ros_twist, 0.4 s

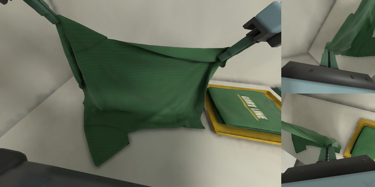R 534 -204 329, 30 36 -89, 55 -82 -15, 4. L 531 331 416, 52 -14 -84, -84 -29 -46, 3. Base. Head 9 46. Camera 212 12 457, 69 11 -72, 15 -99 0

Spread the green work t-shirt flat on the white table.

right_twist: {linear: {x: 0.000, y: 0.000, z: 0.000}, angular: {x: 0.00, y: 0.00, z: 0.00}}
right_gripper: {position: 0.005}
left_twist: {linear: {x: 0.000, y: 0.000, z: 0.000}, angular: {x: 0.00, y: 0.00, z: 0.00}}
left_gripper: {position: 0.004}
cmd_vel: {linear: {x: 0.001, y: 0.000}, angular: {z: 0.000}}
head: {pan: 0.00, tilt: 0.00}
